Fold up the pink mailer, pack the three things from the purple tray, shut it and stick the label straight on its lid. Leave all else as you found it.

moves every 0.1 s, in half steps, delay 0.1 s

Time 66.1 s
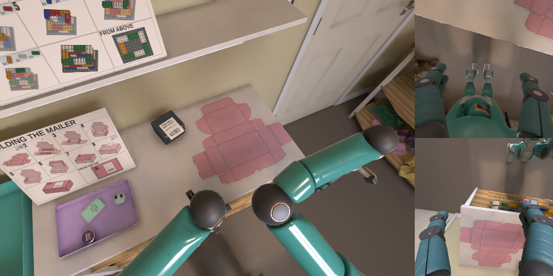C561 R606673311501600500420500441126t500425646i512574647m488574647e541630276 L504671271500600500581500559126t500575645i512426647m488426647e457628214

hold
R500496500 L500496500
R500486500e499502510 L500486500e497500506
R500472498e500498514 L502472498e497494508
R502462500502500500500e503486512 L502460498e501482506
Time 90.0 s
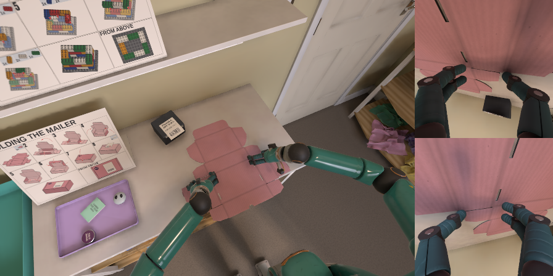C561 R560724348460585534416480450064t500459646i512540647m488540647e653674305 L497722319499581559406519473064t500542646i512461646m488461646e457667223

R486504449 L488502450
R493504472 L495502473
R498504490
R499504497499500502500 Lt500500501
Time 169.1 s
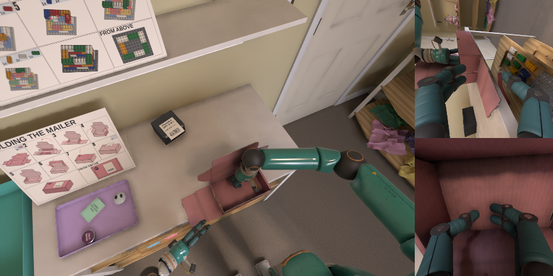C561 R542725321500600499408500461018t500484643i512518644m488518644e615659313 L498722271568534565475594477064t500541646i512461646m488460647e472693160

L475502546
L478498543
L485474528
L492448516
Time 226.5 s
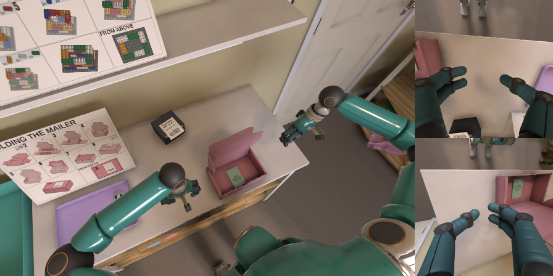C561 R584689351470594484414466461015t500483646i512515646m488515646e659639314 L472700294499600499410499456051t500534635i512465638m488465637e422640236

L381504457500496500500t500496500i500504499m500505498e466466402
L381504457t500501498i500499498m500499499
L381502457499496502500t500500499i500501499m500501499
L381504454t500505500i500497499m500497499
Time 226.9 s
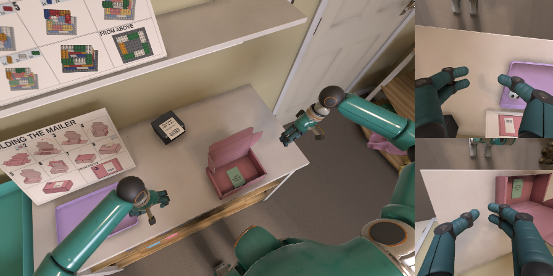C561 R584689351470594484414466461015t500483646i512515646m488515646e659639313 L449700285500600499411499455047t500532635i512468636m488468635e417635219

L381504457500496500500t500502499i500499499
L381504457500496500500
L381506457
L382512459502496501500
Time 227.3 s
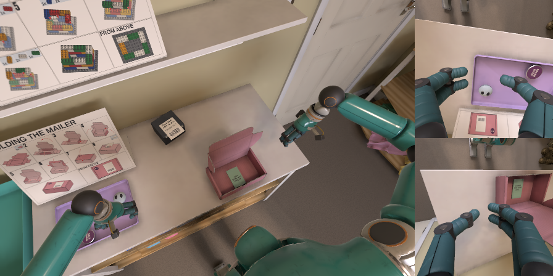C561 R584689351470594484414466461015t500483646i512515646m488515646e659639314 L423701276500600498412499452052t500535633i512466634m488466634e415629203

L385522458
L387538460499496502500
L405544465499496502500e499512502
L448528481
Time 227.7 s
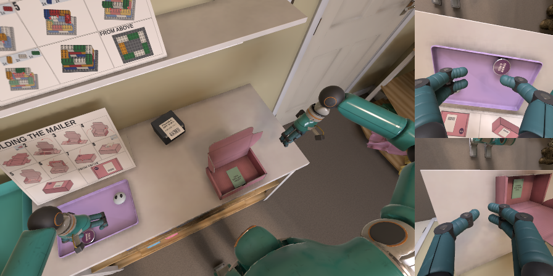C561 R584689351470594484414466461015t500483646i512515646m488515646e659639314 L397706266501600498414500450053t500535633i512466634m488465634e415629197

hold
L500500500
hold
hold
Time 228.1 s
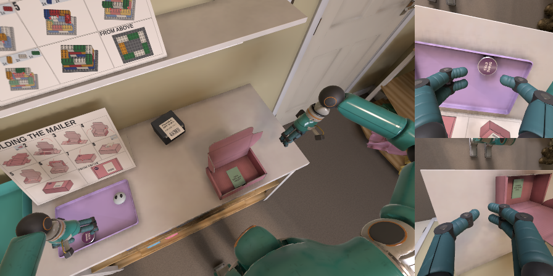C561 R584689351470594484414466461015t500483646i512515646m488515646e659639314 L391710264500600498414499449053t500535633i512466634m488465634e415630198

L496530499
L490558496
L490562496
L493550499
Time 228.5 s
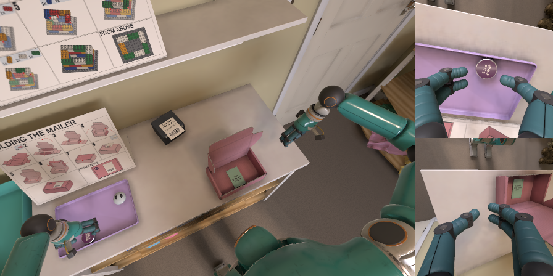C561 R584689351470594484414466461015t500483646i512515646m488515646e659639314 L390716263500600498414499449053t500535633i512466634m488465634e415633199

L497542500
L500536500t500496497i500504496m500504496
L500526500t500495497m500505497
L500516500i500504497m500505497
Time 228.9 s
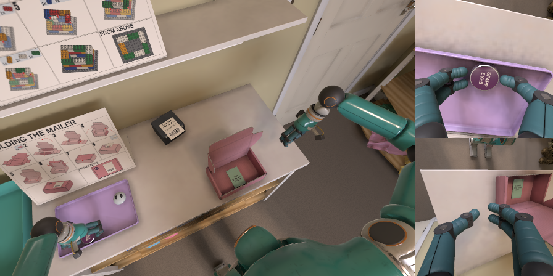C561 R584689351470594484414466461015t500483646i512515646m488515646e659639314 L389727263500600498414499449048t500533631i512468632m488468632e415639201

L502514501t500501500i500504499m500504499
L500516500t500501502i500502499m500500501
Lt500498502i500502500m500501501
Lt500496502i500503500m500501501
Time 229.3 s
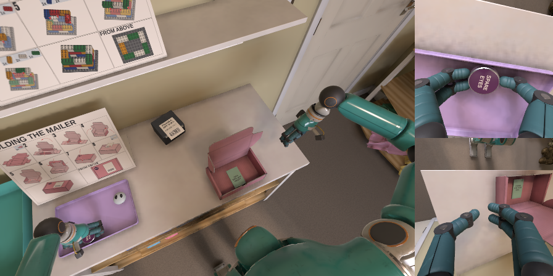C561 R584689350470594484414466461015t500483646i512515646m488515646e659639314 L389728263500600498414499449045t500533629i512471630m488470630e415639201

L501512498
L503510500t500495498i500506499m500505499
L503506500t500495498
L503504500
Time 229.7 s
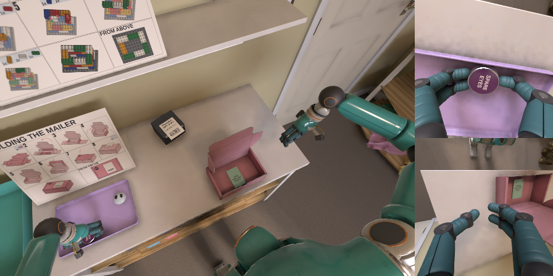C561 R584689350470594484414466461015t500483646i512515646m488515646e659639314 L389728263500600498414499449044t500532630i512471630m488470630e415639201

L500500500
L500496500
L500490500
L500480500
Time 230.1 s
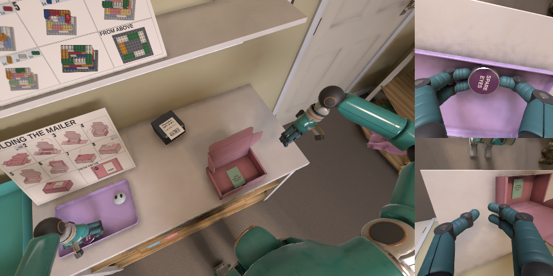C561 R584689351470594484414466461015t500483646i512515646m488515646e659639314 L389727263500600498414499449043t500532629i512472630m488471630e415639201

L500472500
L500470500
L500480500
hold
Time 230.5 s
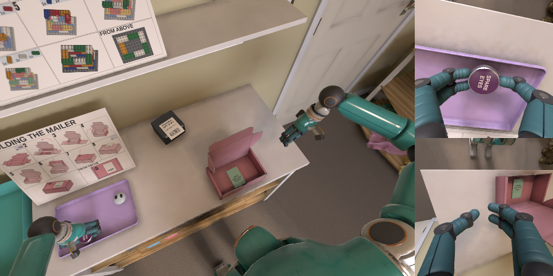C561 R584689351470594484414466461015t500483646i512515646m488515646e659639314 L389722263500600498414499449043t500532629i512472630m488471630e415636200

hold
hold
L523452507
L548408515
L571406525500502500500
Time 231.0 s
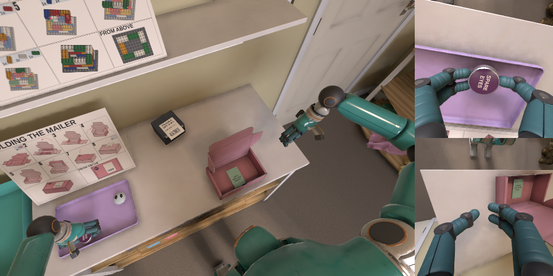C561 R584689351470594484414466461015t500483646i512515646m488515646e659639314 L391717264500600498414499449043t500532629i512472630m488471630e415634199

L591432529498504499500e502466504
L603458537
L611480540500504500500
L615494542
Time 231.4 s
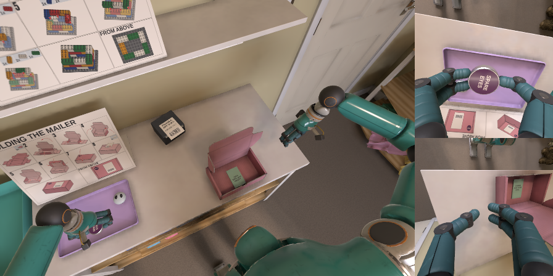C561 R584689351470594484414466461015t500483646i512515646m488515646e659639314 L409701270499600498413499450043t500532629i512472630m488471630e416626199

L615498542
L616500543500504497500
L616498543
L616498543500504500500
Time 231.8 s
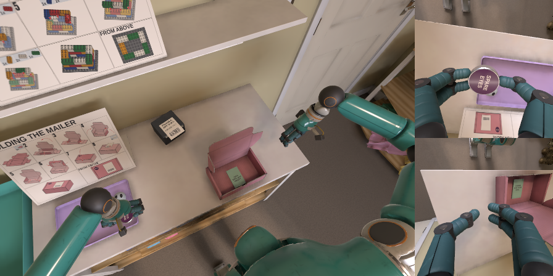C561 R584689351470594484414466461015t500483646i512515646m488515646e659639314 L438700281499600499412499453043t500532629i512472630m488471630e416633213

L616500543e516524588
L616500543500502497500
L615498542500504497500
L615498542
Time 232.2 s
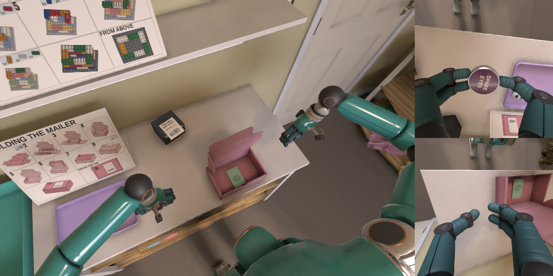C561 R584689351470594484414466461015t500483646i512515646m488515646e659639314 L460700289499600499411499455043t500532629i512472630m488471630e419637228

L615498542500502500500
L617500536500502500500
L620502530
L620504527
